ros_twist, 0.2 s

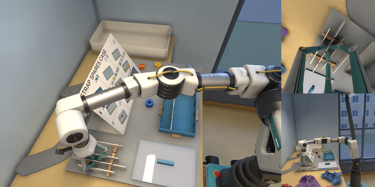R 722 118 50, 0 0 -100, -2 -100 0, 16, tips 0 -14 200, 13 7 199, -13 7 199. Base. Camera 464 324 816, 14 -60 -79, -98 -18 -3

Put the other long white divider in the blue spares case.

twist: {linear: {x: -0.003, y: -0.001, z: -0.005}, angular: {x: 0.00, y: 0.00, z: 0.00}}
gripper: {position: 0.006}
thumb: {thumb_x: 0.000, thumb_y: 0.015, thumb_z: -0.005}
index: {index_x: -0.010, index_y: -0.005, index_z: 0.000}
middle: {middle_x: 0.010, middle_y: -0.010, middle_z: 0.000}
cmd_vel: {linear: {x: 0.000, y: 0.000}, angular: {z: 0.00}}
